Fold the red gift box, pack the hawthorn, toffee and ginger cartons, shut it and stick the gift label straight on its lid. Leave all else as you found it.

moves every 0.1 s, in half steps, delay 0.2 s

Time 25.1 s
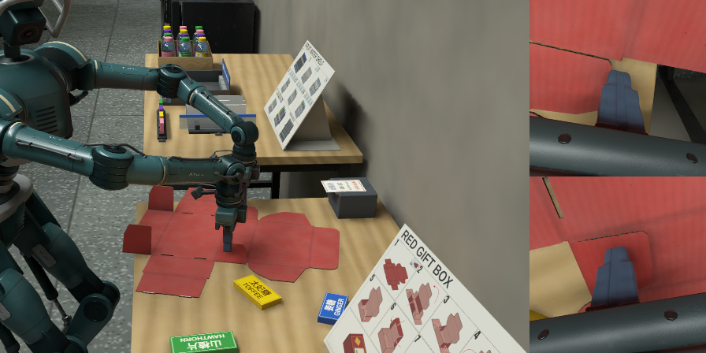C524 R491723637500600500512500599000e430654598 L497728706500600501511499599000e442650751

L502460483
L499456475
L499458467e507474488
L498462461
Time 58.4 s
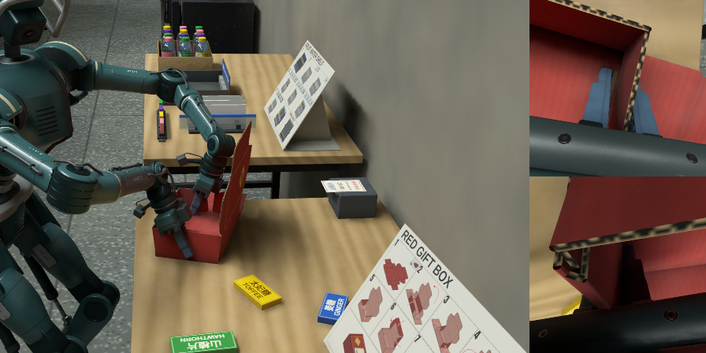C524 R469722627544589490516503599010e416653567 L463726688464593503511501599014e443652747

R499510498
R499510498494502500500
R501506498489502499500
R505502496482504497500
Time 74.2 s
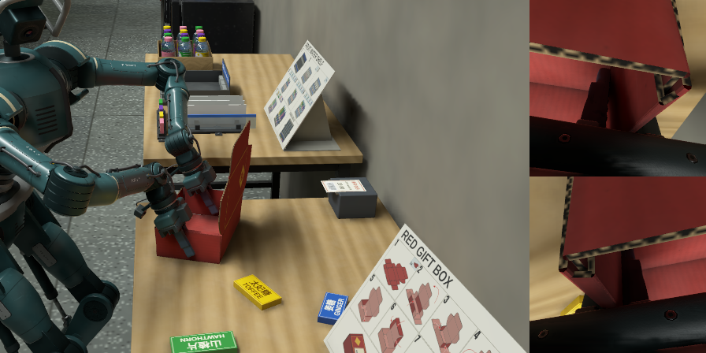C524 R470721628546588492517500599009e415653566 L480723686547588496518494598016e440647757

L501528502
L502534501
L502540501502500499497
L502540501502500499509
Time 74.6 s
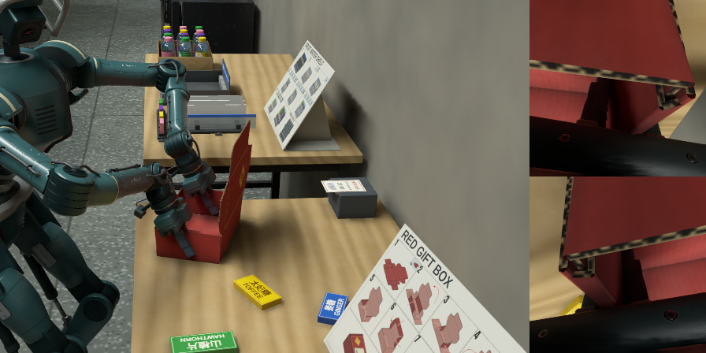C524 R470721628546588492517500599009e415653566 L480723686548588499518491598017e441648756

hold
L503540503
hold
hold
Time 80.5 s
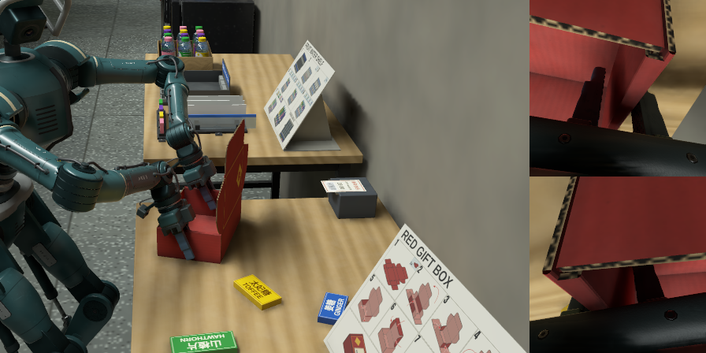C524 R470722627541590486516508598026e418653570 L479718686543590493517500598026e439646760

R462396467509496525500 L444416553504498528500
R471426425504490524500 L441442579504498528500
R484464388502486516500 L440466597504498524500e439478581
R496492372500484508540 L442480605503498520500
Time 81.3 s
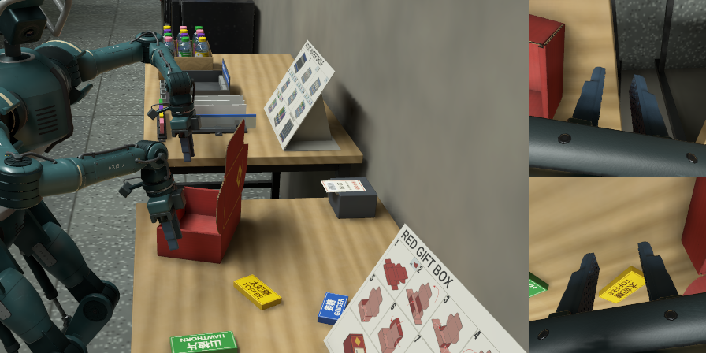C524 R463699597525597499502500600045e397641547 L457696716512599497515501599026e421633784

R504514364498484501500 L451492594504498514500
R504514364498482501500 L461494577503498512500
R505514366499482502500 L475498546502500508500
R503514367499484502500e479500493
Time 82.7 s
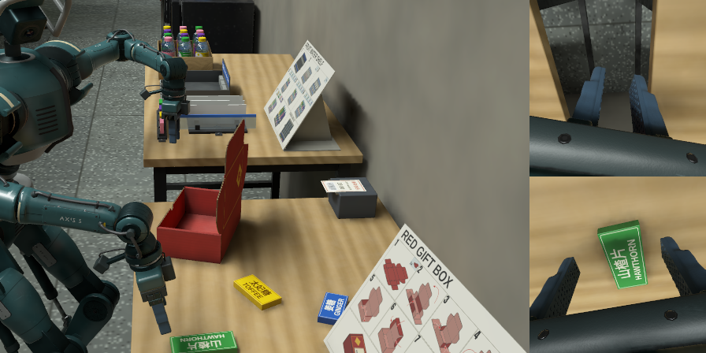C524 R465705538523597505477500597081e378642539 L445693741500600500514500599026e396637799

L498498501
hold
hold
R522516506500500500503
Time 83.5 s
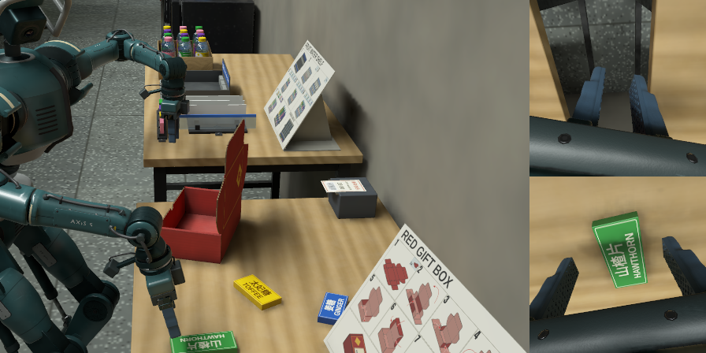C524 R470708539523597505477500597084e383643540 L444693741500600500514500599026e396637799

R554554514499500498500
R538554510
R522546506
R509528502
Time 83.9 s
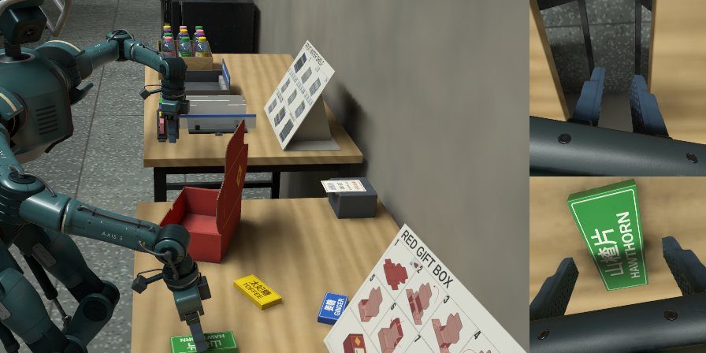C524 R482718542523597506477500597084e396649548 L445693741500600500514500599026e396637799

hold
hold
R500500500500500500467
hold
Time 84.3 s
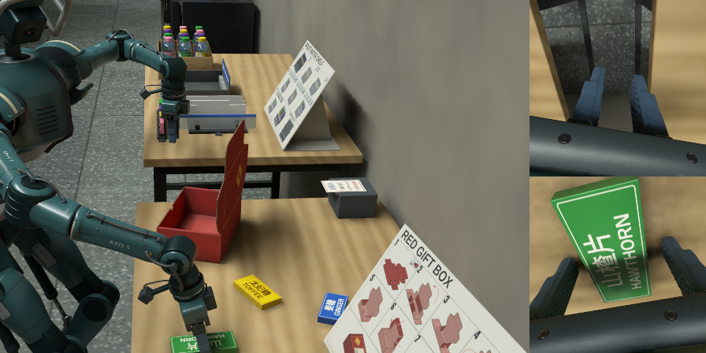C524 R485724543524597506477500597084e400652551 L445693741500600500514500599026e396637799

R500500500
hold
hold
hold
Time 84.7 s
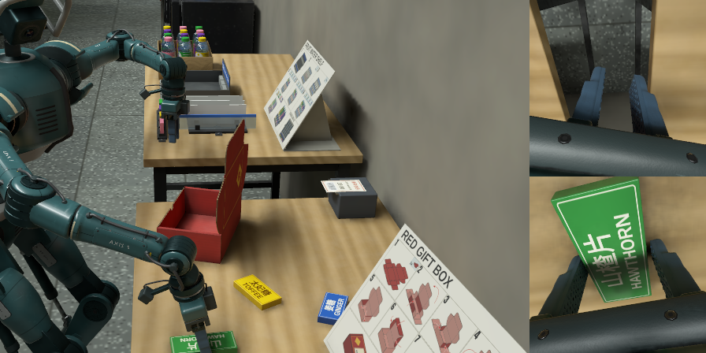C524 R485724543524597506477500597063e400652551 L445693741500600500514500599026e396637799

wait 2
R500462500500500500490
R501424502e492460486
R496392509
R488390526500502500500
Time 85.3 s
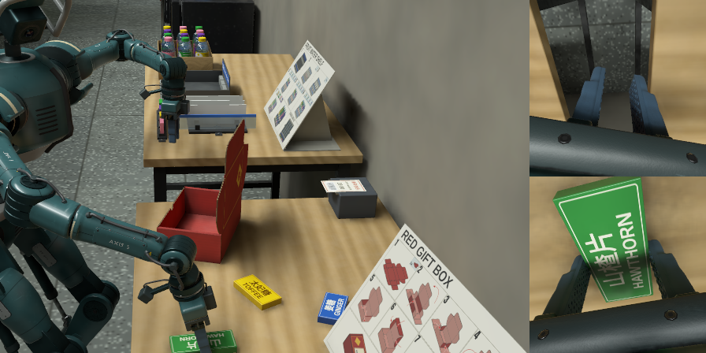C524 R485722543524597506477500597057e400651550 L445693741500600500514500599026e396637799

R478408556502506499500
R466438586502510499500
R457466607500512500500
R453482615500512500500e480486487
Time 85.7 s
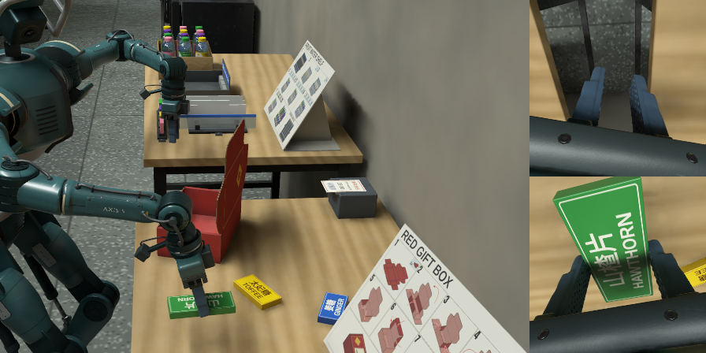C524 R483701549524597505479500598057e394642546 L445693741500600500514500599026e396637799

R453490617501512502500e493486498
R453492617502514501500e502488501
R454494620502512499500
R456496620502512499500
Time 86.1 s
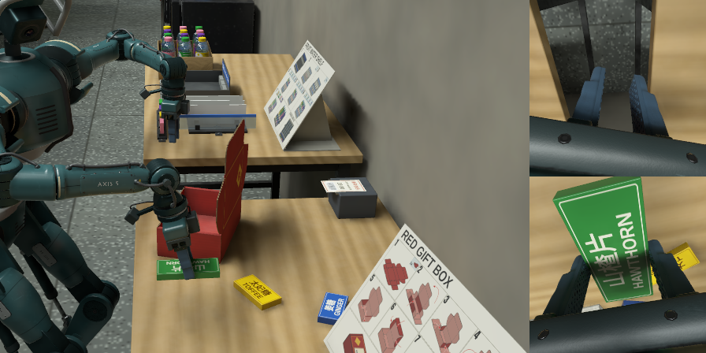C524 R473696571525597503487501599057e390638543 L445693741500600500514500599026e396637799

R461498621500512500500
R463500622501512502500e553494533
R465500624502512501500e562494543
R467502623502514499500e566496550
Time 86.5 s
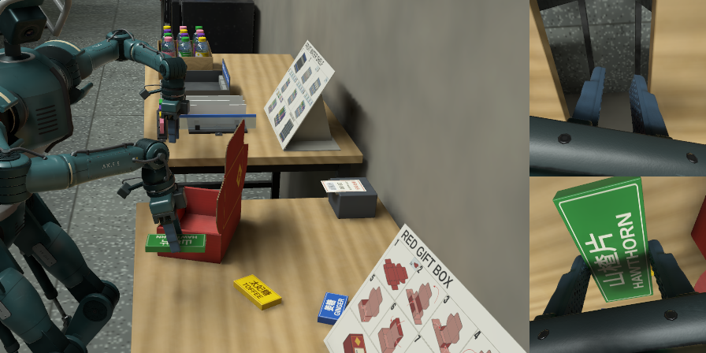C524 R464695596525597501497500600057e394638546 L445693741500600500514500599026e396637799

R469502622502514499500e571494563
R469504622500512500500
R471500622500512500500
R471502620502512499500
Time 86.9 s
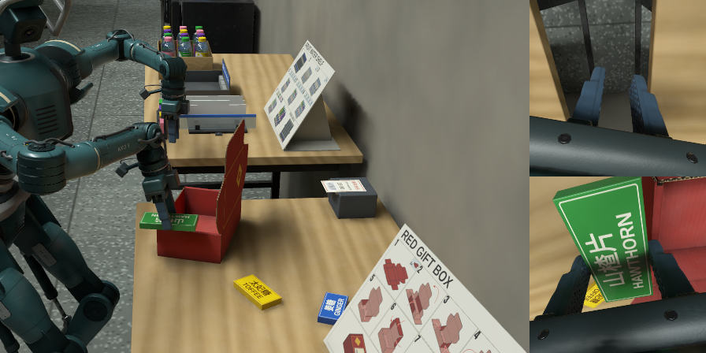C524 R457695622525597499506500600057e408636556 L445693741500600500514500599026e396637799

R474502602502510499500
R480502578502508499500
R489500542
R495500514
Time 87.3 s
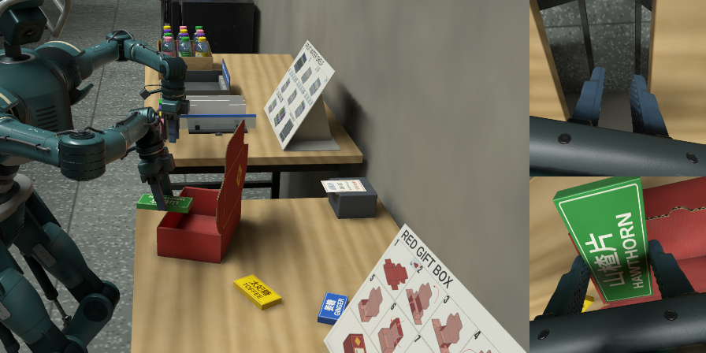C524 R451696645524597496514500599057e422637574 L445693741500600500514500599026e396637799

hold
R500500500
R506500498
R532504489498502501500
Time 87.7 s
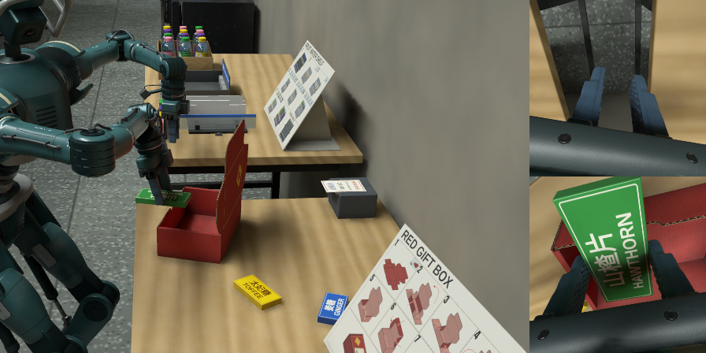C524 R450696651524597497516499599057e425638579 L445693741500600500514500599026e396637799

R561506479e499500498
R577508473e499500498
R577512473500500500500e498502501
R564532476496500501500
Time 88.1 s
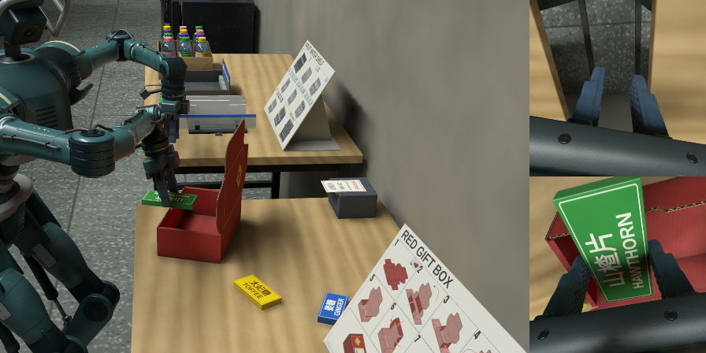C524 R456697649524597496517500599057e425638579 L445693741500600500514500599026e396637799

R547552483494500502500
R524570489492500500500
R506580490492500500500
R496578486
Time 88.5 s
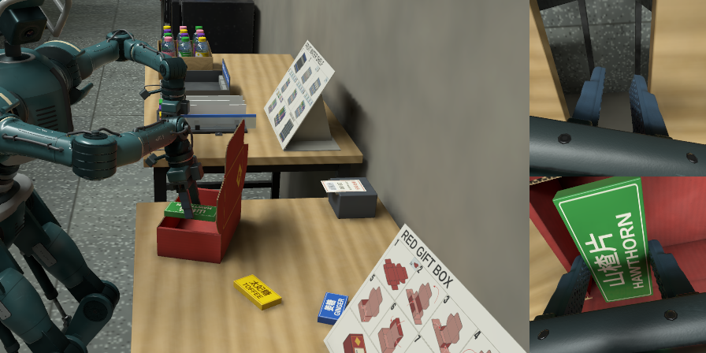C524 R470703644523597494517502598057e425641580 L445693741500600500514500599026e396637799

R495568483e495530495
R496552486e498518499
R498536494e498516501
R500518500e502510506
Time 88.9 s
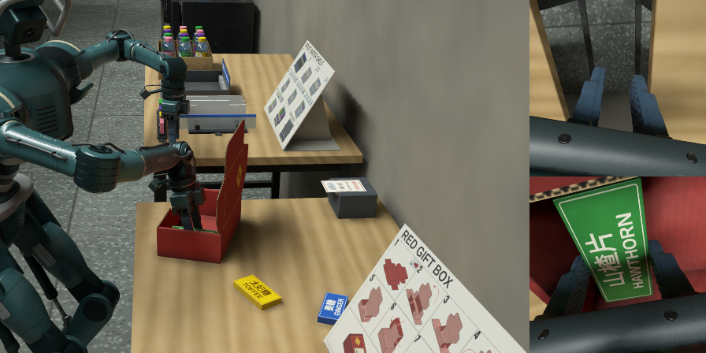C524 R470719641522597490517506598057e425648582 L445693741500600500514500599026e396637799

hold
R500502500
hold
R500502500498500501510
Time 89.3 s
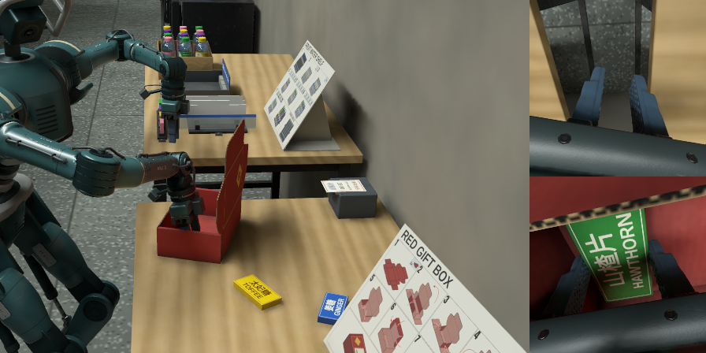C524 R470723641522597490517506598057e425650582 L445693741500600500514500599026e396637799

R500502500498500501506
hold
hold
R498494501
R497460505502500501500
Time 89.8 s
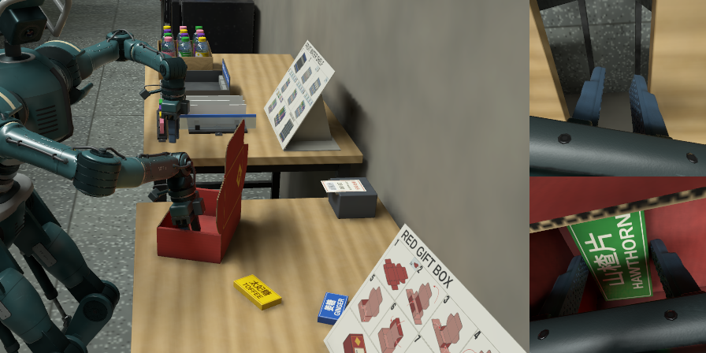C524 R470724641522597490517506598063e425650582 L445693741500600500514500599026e396637799

R493420506505500505500
R485390506508502512500
R472384497511502516500
R453408463511500516500e471456441
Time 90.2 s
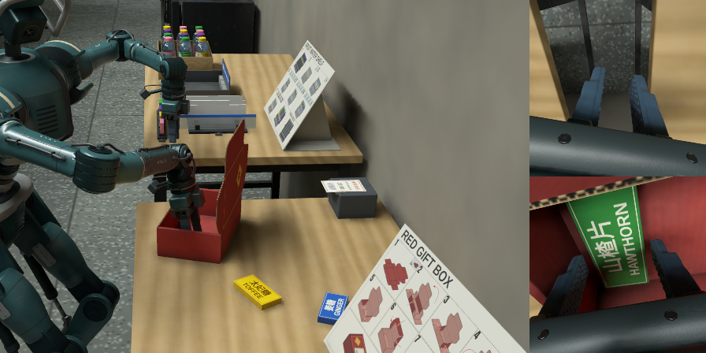C524 R469716641521597492517505598063e425647580 L445693741500600500514500599026e396637799

R436440424506498515500e448468417
R426470398503498512500e432480403
R424488388502498508500
R425494384500500508500
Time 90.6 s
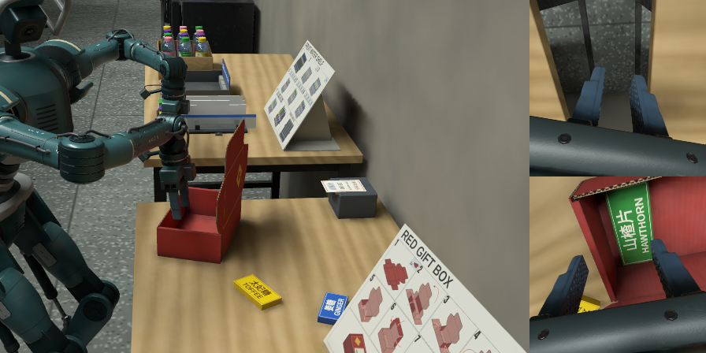C524 R462698637512599497517501599063e419638569 L445693741500600500514500599026e396637799

R424494382500500508500
R425496384500498508500
R423496384500498506500
R423496384500498508500
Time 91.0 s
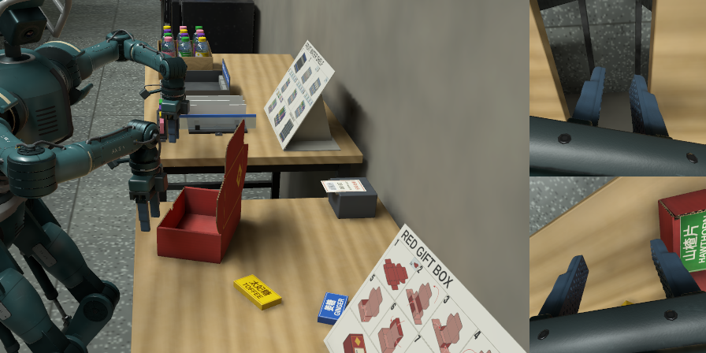C524 R445694611506600499516500599063e400637549 L445693741500600500514500599026e396637799

R425496386500498508500
R436496402500498506500
R450498423499500504500
R471500456499500504500
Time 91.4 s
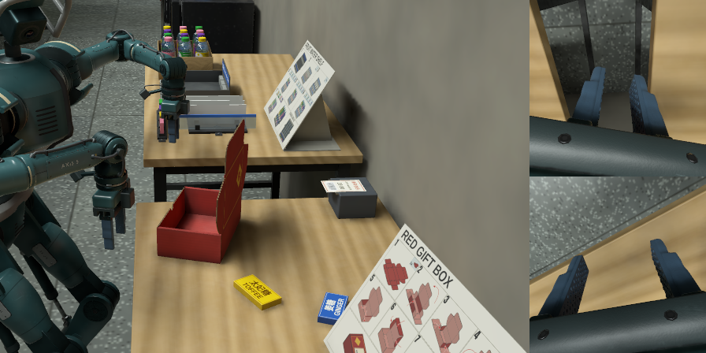C524 R429693588502600500514500599063e373638537 L445693741500600500514500599026e396637799

hold
R499500498
hold
hold
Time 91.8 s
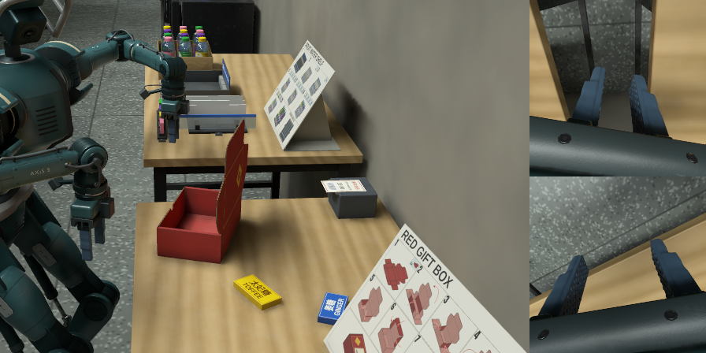C524 R422693577500600500514500599063e360639535 L444693741500600500514500599026e396637799

B500497504
B500491510
B500484517
B501478523
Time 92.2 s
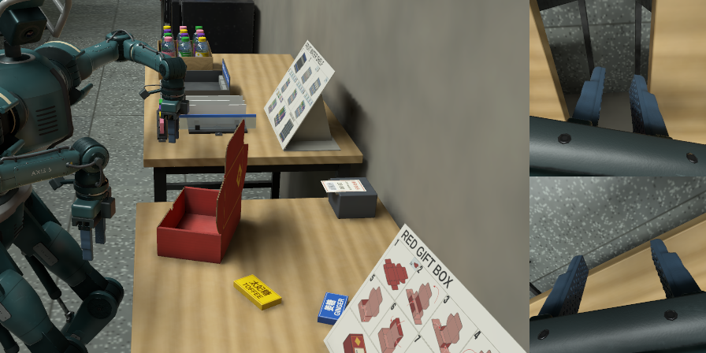C524 R423693577499600500513500599063e361639535 L444693741500600500513500599026e396637799

B501473529
B501469534
B502466537
B502464539
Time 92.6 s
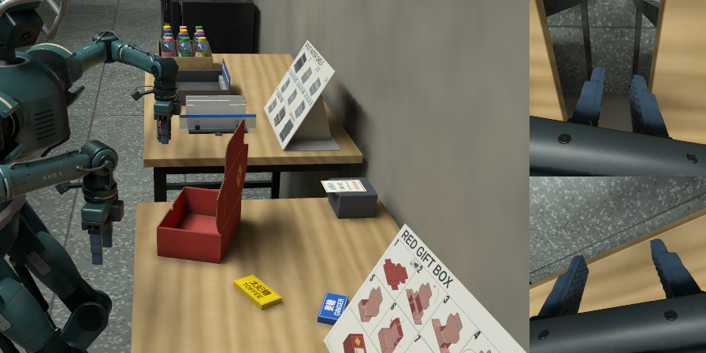C524 R428693574500600500507500600063e369639528 L439693738500600500507500600026e387637793

B502463540
B501464539
B502466537
B502470533
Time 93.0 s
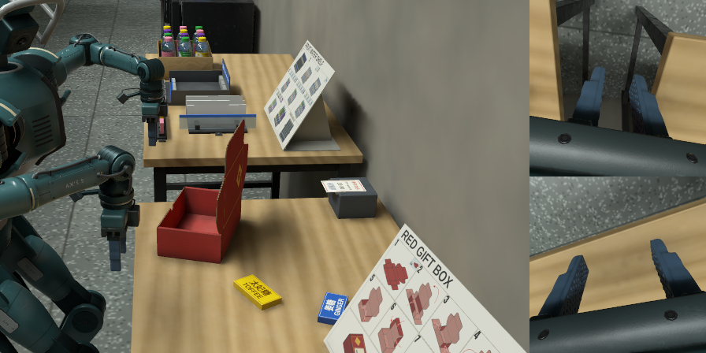C524 R438693568499600500495500600063e384639516 L429693732500600500494500600026e372637782

B501474529
B500479524
B500484517
B500491510
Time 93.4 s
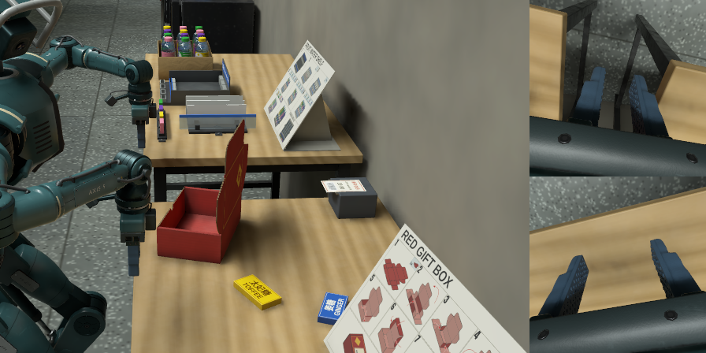C524 R447693564499600500485500599063e398639507 L422693727500600500485500599026e360637770

B501496504
B501496505
B502490511
B503483518
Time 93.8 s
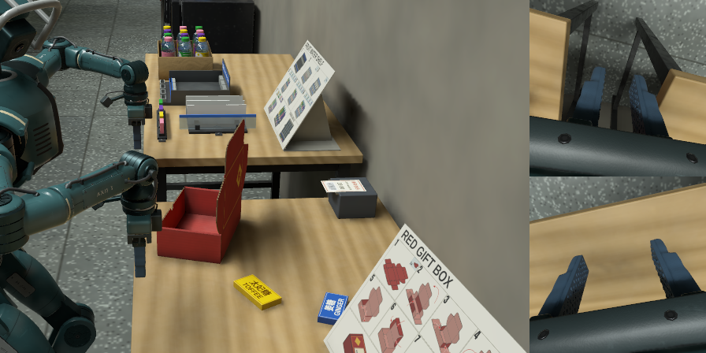C524 R449693563500600500483500598063e403639504 L420693726500600500482500598026e356637766

B505477524
B506472530
B507468534
B507465537
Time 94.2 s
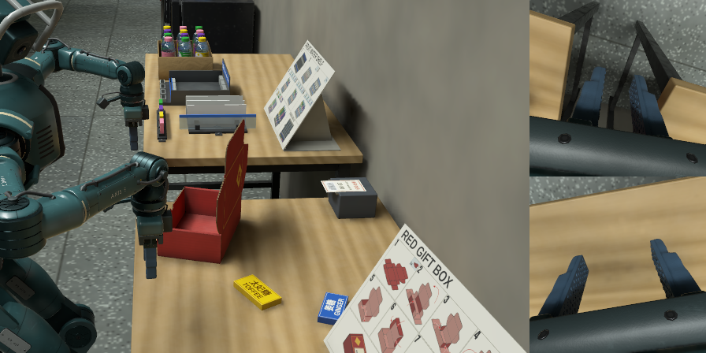C524 R456693562500600500477500597063e411639501 L418693722500600500477500597026e352637761

B507464539
B508464539
B508464538
B507466536
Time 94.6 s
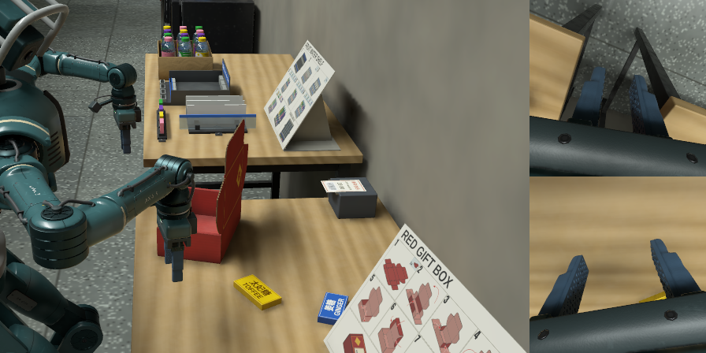C524 R468693560500600500467500594063e430639495 L413693715500600500467500594026e344637747

B506469534
B506473529
B505478524
B503484517
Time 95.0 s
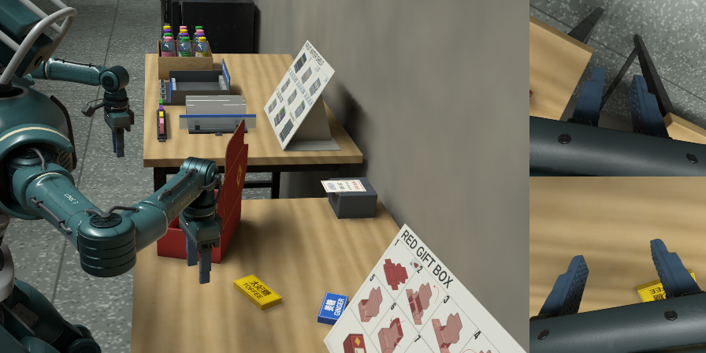C524 R480693559500600500457500590063e450639491 L409693708500600500457500590026e338637732

B502490511
hold
hold
hold
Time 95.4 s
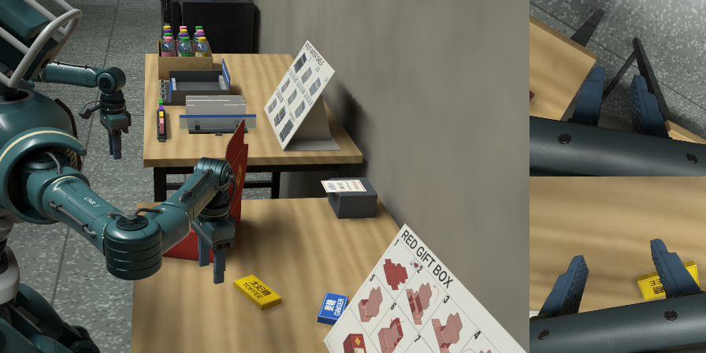C524 R486693560500600500453500588063e460639489 L408693705500600500453500588026e335637724

hold
hold
R502502501500496500519
R515506508500478500500
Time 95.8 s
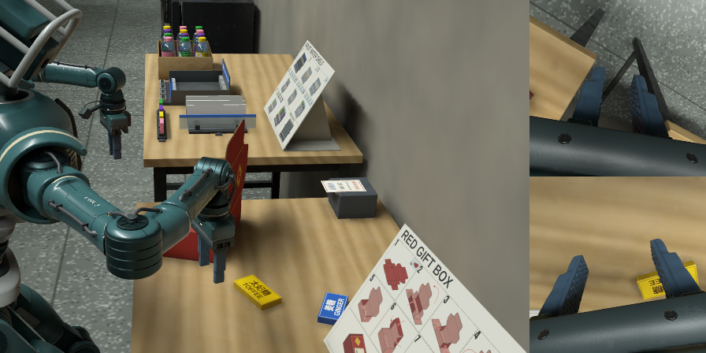C524 R486693560500600499453500588063e461639489 L408693705500600500453500588026e335637724

R528510519500458500500
R540516526500440500500
R548518530500430500500
R550518532500426500500
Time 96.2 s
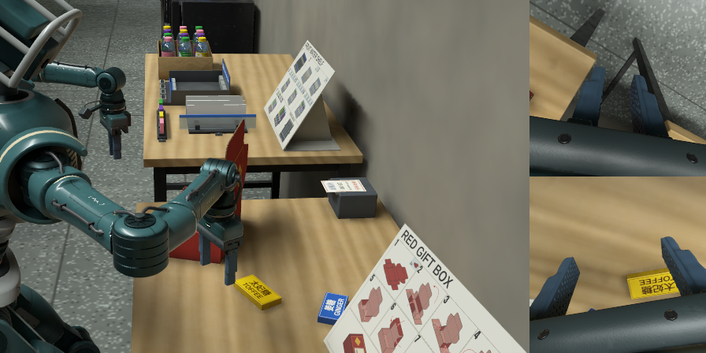C524 R490694562500600499436500577082e463639491 L408693705500600500453500588026e335637724

R550518532500424500500
R550518530500424500500
R548518530500424500500e529502538
R548518532500426500500e530496540
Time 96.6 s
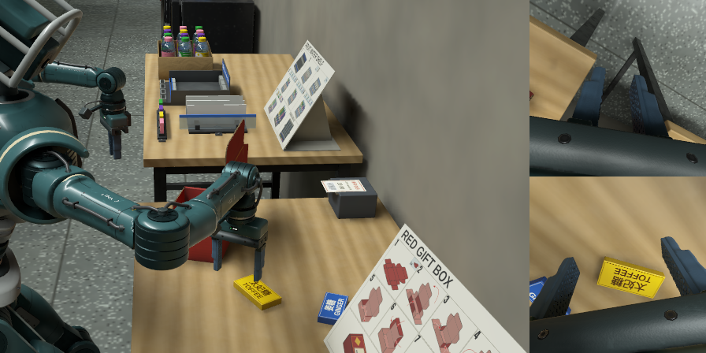C524 R500698569500600499406500534082e470640499 L408693705500600500453500588026e335637724

R550518532500426500500
R550518532500426500500
R548518530502428499500
R540516526502436499500
